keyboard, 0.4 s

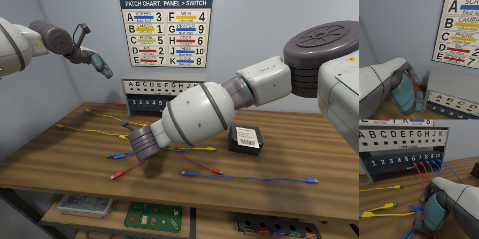R -127 463 486, -41 84 35, 64 0 77, 13, tips 25 35 133, 26 83 135, 9 54 93. L -324 212 692, 51 83 24, 42 1 -91, 14, tips 24 -34 133, 26 -82 135, 9 -54 93. Base. Head -5 34. Camera 465, 0 56 83, 100 0 0

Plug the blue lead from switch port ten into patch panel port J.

R> a1 r9 s3 q4 z2 L> x1
